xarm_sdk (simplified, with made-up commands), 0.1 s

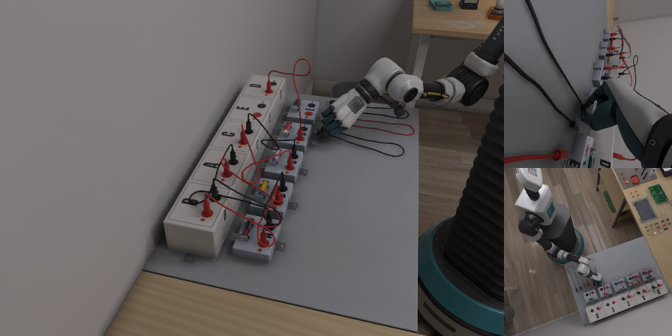R 591 -343 842, 38 -57 -73, 85 53 2, 1, tips 15 35 123, 16 57 124, 7 45 63, -10 42 56, -22 42 51. Base. Camera 1333 447 1576, -42 -66 -63, -84 55 -2
arm.set_servo_cartesian([590.6, -343.1, 842.3, 178.1, 43.3, 120.7])
arm.set_gripper_position(6)
arm.move_thumb(15.3, 35.4, 123.3)
arm.move_index(16.0, 57.3, 124.5)
arm.move_middle(6.8, 44.7, 63.1)
arm.move_ring(-10.4, 42.3, 55.9)
arm.move_little(-21.9, 41.6, 50.7)
base.move(0.0, 0.0, 0.0)

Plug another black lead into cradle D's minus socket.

arm.set_servo_cartesian([592.3, -348.2, 866.1, 168.6, 34.9, 113.6])
arm.set_gripper_position(0)
arm.move_thumb(17.3, 39.4, 122.3)
arm.move_index(16.0, 54.3, 123.5)
arm.move_middle(6.7, 44.8, 63.0)
arm.move_ring(-10.7, 42.5, 55.6)
arm.move_little(-21.4, 41.6, 50.6)
base.move(-0.1, 0.0, 0.0)
